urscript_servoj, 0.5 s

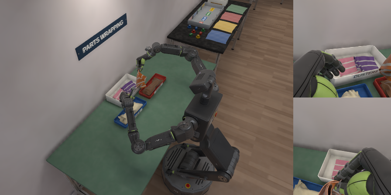R joints 120 31 -97 72 113 -62 58, 590 -65 345, -12 60 -79, 99 -1 -15, 0, tips 14 39 125, 21 53 126, 4 51 126, -13 47 122, -28 49 109. L joints 72 51 -50 102 81 -61 61, 550 131 238, 0 -71 -70, -100 1 -1, 57, tips 15 -11 125, 21 -83 125, 4 -83 125, -13 -84 122, -27 -85 109. Torso joints 345. Base. Camera -171 995 1407, 38 -57 -73, -84 -54 -1
servoj([2.0884, 0.5471, -1.6910, 1.2562, 1.9636, -1.0862, 1.0100]) # right
rq_move(255) # right
set_thumb([0.014, 0.039, 0.125]) # right
set_index([0.021, 0.053, 0.126]) # right
set_middle([0.004, 0.051, 0.126]) # right
set_ring([-0.013, 0.047, 0.122]) # right
set_little([-0.028, 0.049, 0.109]) # right
servoj([1.2599, 0.8831, -0.8726, 1.7836, 1.4178, -1.0619, 1.0679]) # left
rq_move(103) # left
set_thumb([0.015, -0.011, 0.125]) # left
set_index([0.021, -0.083, 0.125]) # left
set_middle([0.004, -0.083, 0.125]) # left
set_ring([-0.013, -0.084, 0.122]) # left
set_little([-0.027, -0.085, 0.109]) # left
set_torso([0.345])
set_base([0.000, 0.000, 0.0000])

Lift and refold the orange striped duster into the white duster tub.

servoj([2.1400, 0.5564, -1.6857, 1.3231, 1.9836, -1.2172, 1.0539]) # right
set_thumb([0.017, 0.061, 0.117]) # right
set_index([0.020, 0.039, 0.121]) # right
set_middle([0.005, 0.045, 0.123]) # right
set_ring([-0.013, 0.046, 0.122]) # right
set_little([-0.028, 0.050, 0.109]) # right
servoj([1.2027, 0.9491, -0.8206, 1.8623, 1.4714, -1.0065, 1.1304]) # left
set_base([0.000, 0.000, 0.0002])
